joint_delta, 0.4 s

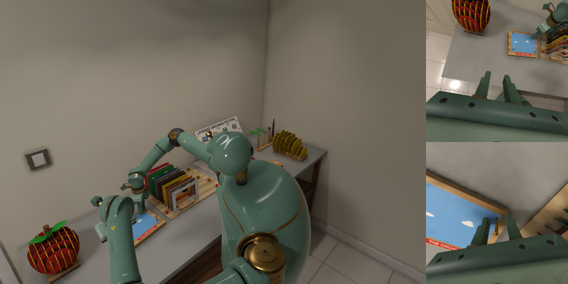R joints -55 135 21 82 -71 54 3, 518 -431 41, 0 0 -100, -10 -100 0, 34. L joints 99 27 -65 104 117 -100 54, 512 18 316, 27 -46 -84, -81 -59 6, 28. Torso joints 285. Base. Camera 258 685 952, -10 -89 -44, -99 13 -2

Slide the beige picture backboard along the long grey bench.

R498500500499500498501466 B500500500
